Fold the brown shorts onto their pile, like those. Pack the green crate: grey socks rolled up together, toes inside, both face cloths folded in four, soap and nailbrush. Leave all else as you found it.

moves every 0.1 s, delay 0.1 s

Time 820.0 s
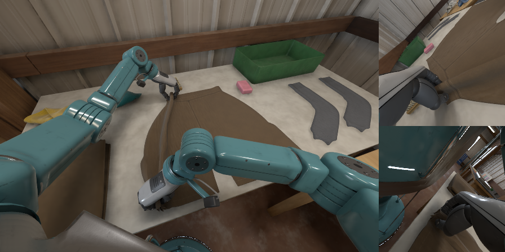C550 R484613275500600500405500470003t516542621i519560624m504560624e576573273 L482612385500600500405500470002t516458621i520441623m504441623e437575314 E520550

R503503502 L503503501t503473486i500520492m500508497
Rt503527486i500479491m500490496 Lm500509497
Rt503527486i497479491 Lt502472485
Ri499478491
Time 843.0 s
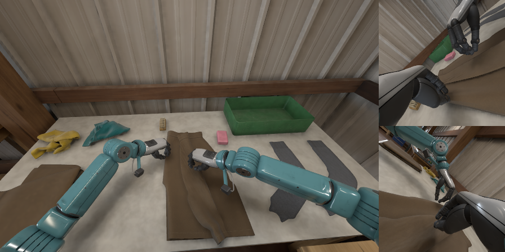C542 R509630331471594519422466553003t515538624i521556625m504556626e604588274 L477634349519596520431528433003t515462625i521444625m504445625e418606261 E500542

L500501500
L500501500
L500501500
L500501500
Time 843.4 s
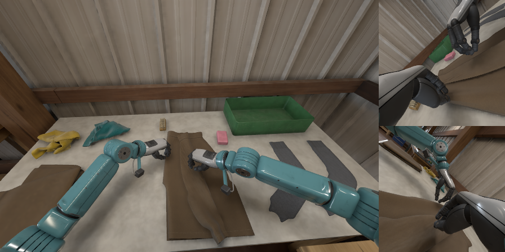C542 R509630331471594519422466553003t515538624i521556625m504556626e604588274 L477634348519596521431528433003t515462625i521444625m504445625e418606261 E500542

L500502500
R499501500500501500500 L500502499
R497503500500502500500 L502502497
R493507501500503500500 L505504492501499499500
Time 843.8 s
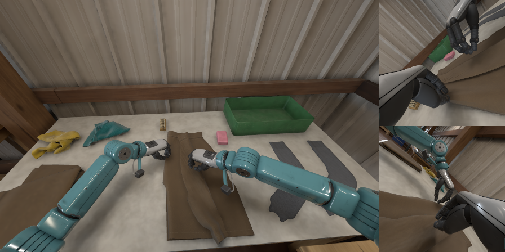C542 R508630331471594519423466554003t515538624i521556625m504556626e603589274 L477635348519596521431528433003t515462625i521444625m504445625e418607260 E500542

R489512503501505500500 L508508487502497498500
R486516503501507500500 L510510484502497497500
R485517503500508500500 L511511484502497497500
R488514503500506500500 L510509486502497497500
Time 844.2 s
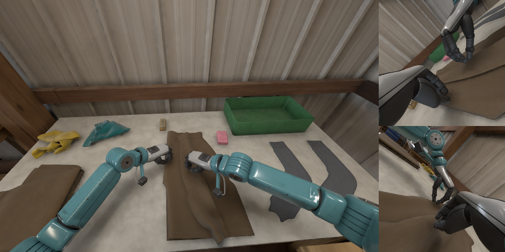C542 R504636333473594521427466559003t515538624i521556625m504556626e596596271 L481639343521595523434532431003t515462625i521444625m504445625e420610253 E500542

R492510502501504500500 L507507490
R495505501501503500500 L504504495
R498503500
hold
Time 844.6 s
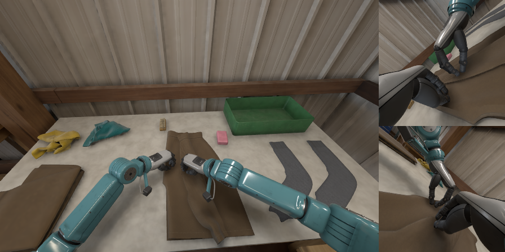C542 R501640333474594523431465564003t515538624i521556625m504556626e592600269 L483641339523594525437534430003t515462625i521444625m504445625e421612250 E500542

R500500500
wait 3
L500501500t500500499
L500502500
L500503500
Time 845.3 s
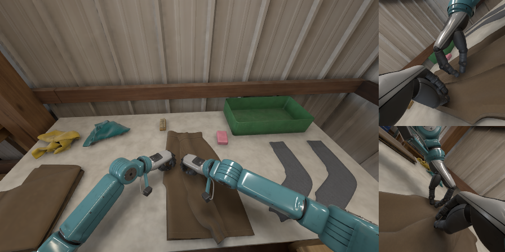C542 R501640333474594523431465564003t515538624i521556625m504556626e592600269 L483641339523594525437534430002t515462624i521444625m504445625e421612250 E500542

L500503500t500501500
L500503499
L500504499
Lt500502501
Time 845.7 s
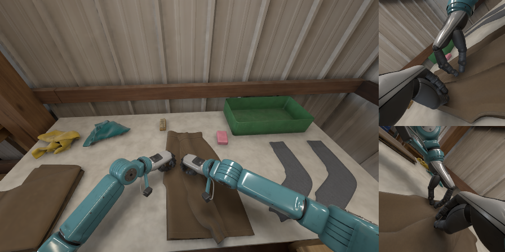C542 R501640333474594523431465563003t515538624i521556625m504556626e592600269 L483642339523594525437534430001t515461623i521444625m504445625e421612250 E500542

L500503500
Lt500503502
Lt500504502
L500504500
L500504500500500500500t500505501
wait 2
Lt500505502
Lt500506502
R500501500
Lt501506501
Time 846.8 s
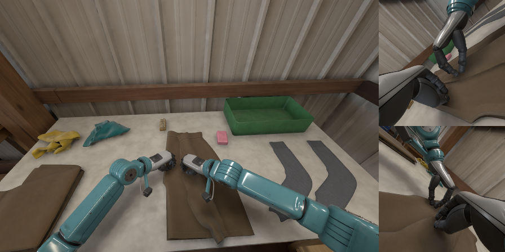C542 R501640333474594523431465563003t515538624i521556625m504556626e592600270 L483642340523594526437534431001t515461624i521444625m504445625e421612250 E500542

R500502500 Lt501507501
hold
R500502501
hold
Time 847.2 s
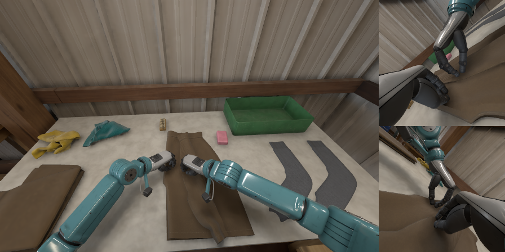C542 R501640333474594523431465564003t515538624i521556625m504556626e592600269 L483642340523594526437534431002t515461624i521444625m504445625e421612250 E500542

R500502500 Lt500507502
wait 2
R500501501
Rt499499500 Lt500508502
hold
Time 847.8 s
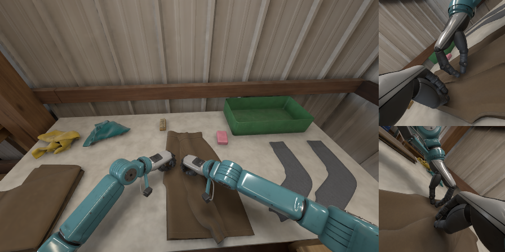C542 R501641333474594523431465563003t515538624i521556625m504556626e592600269 L483642340523594526437535431002t515462624i521444625m504445625e421612250 E500542

hold
L500504499
R501501500
R503501500
R506501501
R509501501t499498500
R511501501
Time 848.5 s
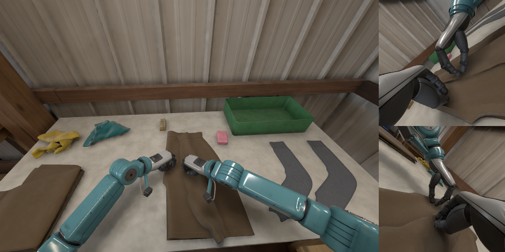C542 R503641333474594524431465563002t515539624i521556625m504556626e593600269 L484642340523594526437535431002t515462624i521444625m504445625e421612250 E500542

R512501501 Lt501508502
R513501502
R513501502t500497501
R513501501
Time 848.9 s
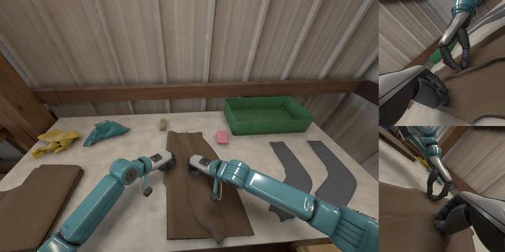C542 R507641334474594523431465564002t515539624i521556625m504556626e597598268 L484642340523594526437535431003t515462624i521444625m504445625e421612250 E500542

R513502501
R513502501t499497501
R513501502
R513501502
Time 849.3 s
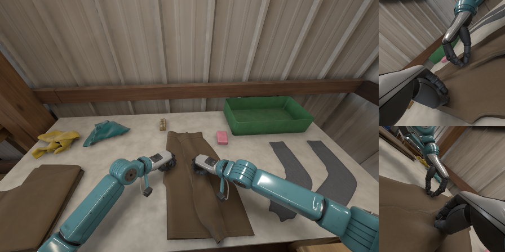C542 R513641334474594524431465563002t516539624i521556625m504556626e602596267 L484642340523594526437535431003t515462624i521444625m504445625e421612250 E500542

R513501501t498495502
R513501501
R512502501
R511502501t498495501
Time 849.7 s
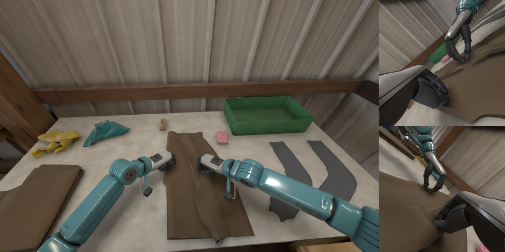C542 R519641335474594524431465563002t516539625i521556625m504556626e606593266 L484642340523594526437535431003t515462624i521444625m504445625e421612250 E500542

R510502501
R508502501
R505502501t498494501 Lt500508502
hold
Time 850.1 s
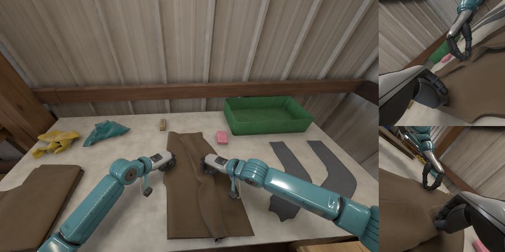C542 R522641335474594524431465563003t515538625i521556625m504556626e608592266 L484642340523594526437535431003t515462624i521444625m504445625e421612250 E500542

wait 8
Lt500507502
hold
hold
R502502500
R504502501
R507502501 L499504500
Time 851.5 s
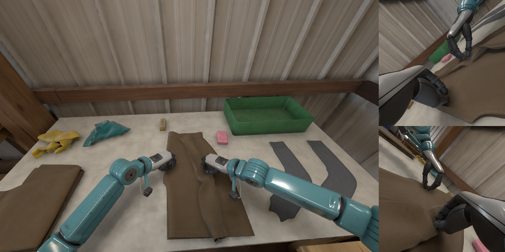C542 R522641335474594524431465563003t515538625i521556625m504556626e608591266 L484642340523594526437535431003t515462625i521444625m504445625e421612250 E500542

R511502501 Lt500507501
R514502501
R515501501
R516501502t499496500 L500504499t499507501
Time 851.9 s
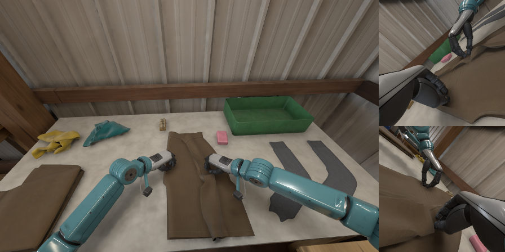C542 R527641335474594524431465563004t515537625i521556625m504556626e612588265 L483642340523594526437535431003t516462624i521444625m504445625e421612250 E500542

R516501502
R515501501t500498500
R516500501t500499500
R516500502t501500500
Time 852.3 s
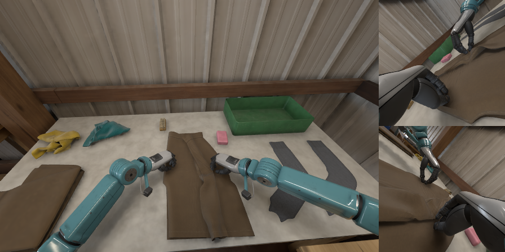C542 R533642336474594524431465563006t515535624i521556625m504556626e616584264 L484642340523594526437535431003t515463624i521444625m504445625e421612250 E500542

R516501502t500501500 Lt500506502
R515501502
R515502501t500501500
R516501502t500501500 Lt500506501
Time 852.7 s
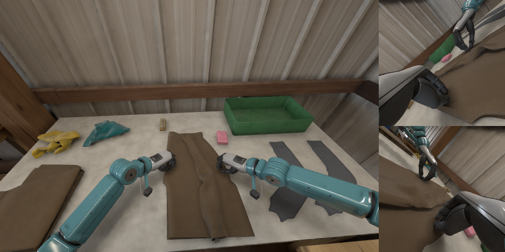C542 R540642336474594524431465563005t515536624i521556625m504556626e619580264 L484642340523594526437535431003t515462625i521444625m504445625e421612250 E500542

R516501502
R515501502
R512501501
R509501501 Lt500505501
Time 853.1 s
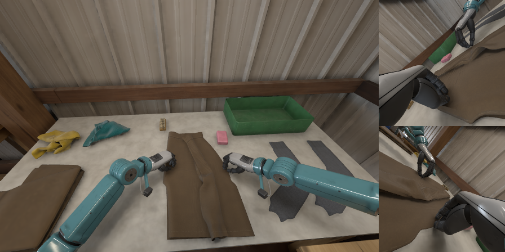C542 R546642337474594524431465563004t515537624i521556625m504556626e622574265 L484642340523594526437534431003t515462624i521444625m504445625e421612250 E500542

R506501501
Lt500505502
hold
L499504500
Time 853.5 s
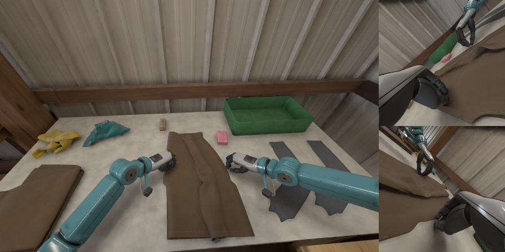C542 R549642337474594524431465563003t515538624i521556625m504556626e622573266 L484642340523594526437534431003t515462624i521444625m504445625e421612250 E500542

hold
hold
R503489500
R506479500
R507473501
